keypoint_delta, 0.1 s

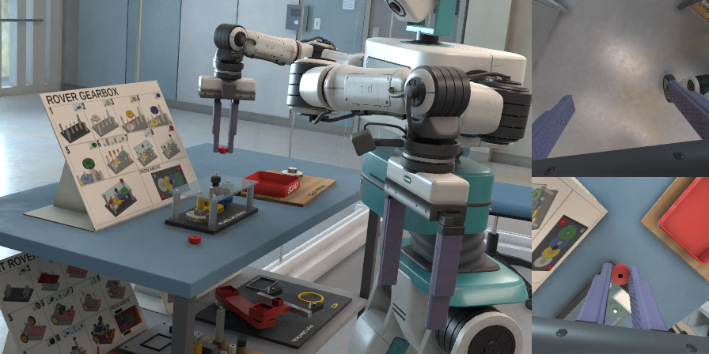R -74 367 1805, 0 100 0, 98 0 18, 23. L 211 357 911, 0 100 0, -26 0 96, 128. Base. Camera 1351, 2 23 97, 100 -8 0

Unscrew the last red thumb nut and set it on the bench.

R502502511523500514477500487 B500500500
